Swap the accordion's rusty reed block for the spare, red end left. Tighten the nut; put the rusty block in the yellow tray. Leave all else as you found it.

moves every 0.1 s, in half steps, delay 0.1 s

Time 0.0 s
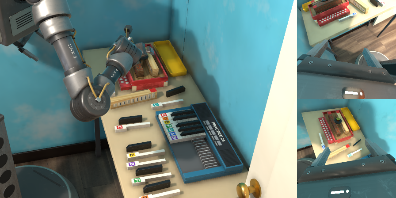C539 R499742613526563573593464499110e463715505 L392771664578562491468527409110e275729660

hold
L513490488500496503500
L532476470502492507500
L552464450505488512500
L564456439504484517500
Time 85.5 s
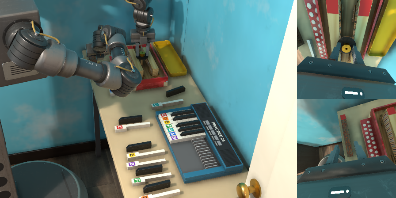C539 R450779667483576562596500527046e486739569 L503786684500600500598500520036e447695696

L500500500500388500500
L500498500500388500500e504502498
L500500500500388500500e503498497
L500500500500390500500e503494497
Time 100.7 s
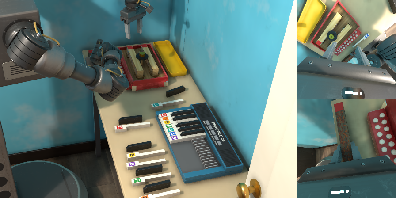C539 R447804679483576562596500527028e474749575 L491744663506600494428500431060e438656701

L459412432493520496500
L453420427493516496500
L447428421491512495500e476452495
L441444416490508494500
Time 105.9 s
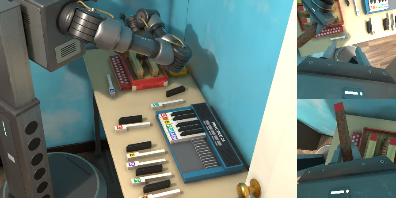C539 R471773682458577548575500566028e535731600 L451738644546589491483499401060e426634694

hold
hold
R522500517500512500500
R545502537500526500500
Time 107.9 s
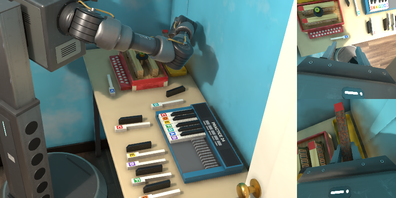C539 R536788707490577564599500515028e536729602 L451738644546589491483499401060e426634694

hold
hold
hold
R498522487500502500500
R496544478500504500500
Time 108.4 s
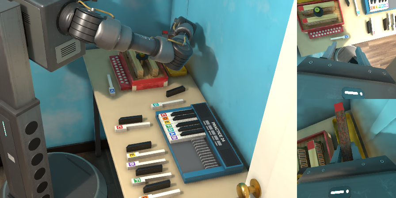C539 R536788707491577564599500515028e535730602 L451738644546589491483499401060e426634694

R496556478
R498554490
R498544499
R499530502
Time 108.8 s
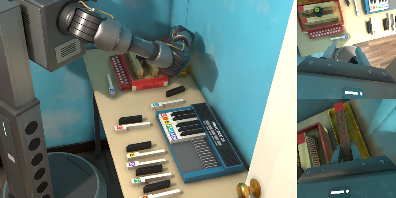C539 R535800704491577563599500513028e533736599 L451738644546589491483499401060e426634694

R500514500
hold
hold
hold
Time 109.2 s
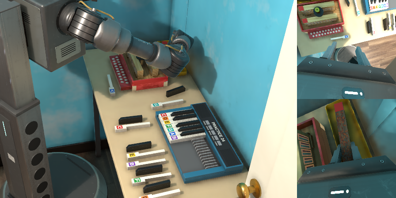C539 R536803704492576564599500513028e532737599 L451738644546589491483499401060e426634694

hold
R499500502500500500518
hold
hold
hold
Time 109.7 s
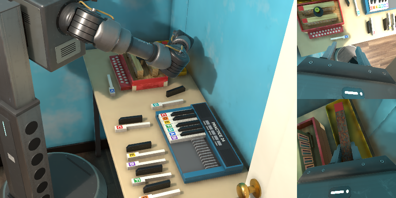C539 R535803704492576564599500513028e532737599 L451738644546589491483499401060e426634694

hold
R500500500
R501484496
R501456490
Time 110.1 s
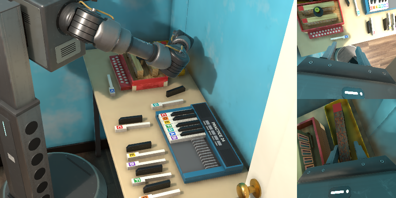C539 R535803704491577564599500513045e532737599 L451738644546589491483499401060e426634694

R497430479
R489420467
R476422452500500500514
R459428440
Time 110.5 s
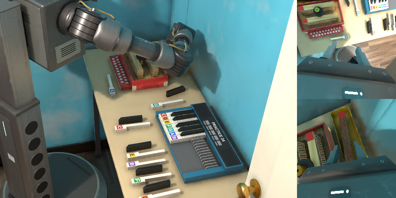C539 R534789699492576564599500513046e536732594 L451738644546589491483499401060e426634694

R444436430
R440442426
R445450433
R455460448
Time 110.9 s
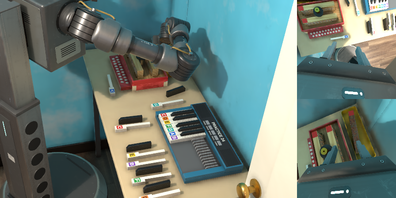C539 R524776685492576564599499513060e540727581 L451738644546589491483499401060e426634694

R472476468
R488490487
hold
hold
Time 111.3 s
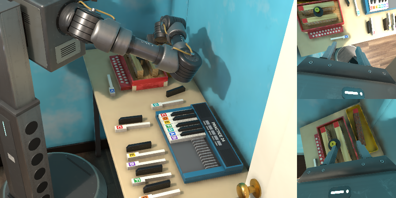C539 R519772679492576564599500513060e541725576 L451738644546589491483499401060e426634694

R500500500
hold
hold
hold
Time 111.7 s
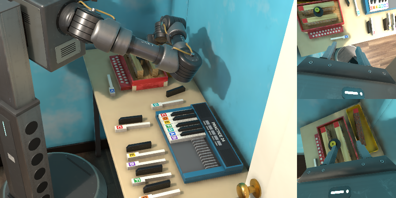C539 R519772679492576564599500513060e541725576 L451738644546589491483499401060e426634694

hold
hold
hold
hold
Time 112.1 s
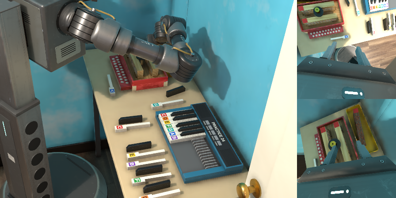C539 R519772679492576564599500513060e541725576 L451738644546589491483499401060e426634694

done
